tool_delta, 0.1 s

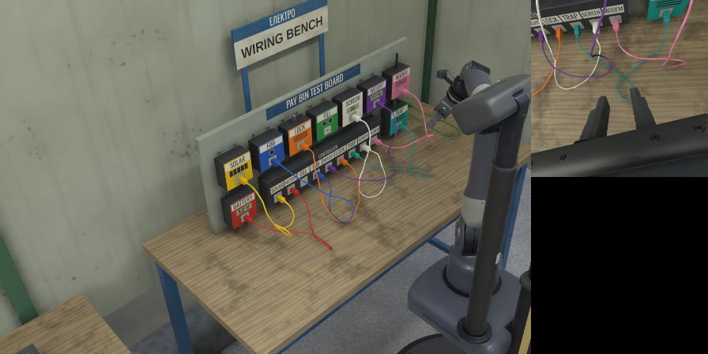R 461 1022 1660, -39 86 32, 63 -1 78, 31. Base. Camera 1242, -5 58 81, 100 8 0

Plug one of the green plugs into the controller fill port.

R478550504503500496500 B500500500
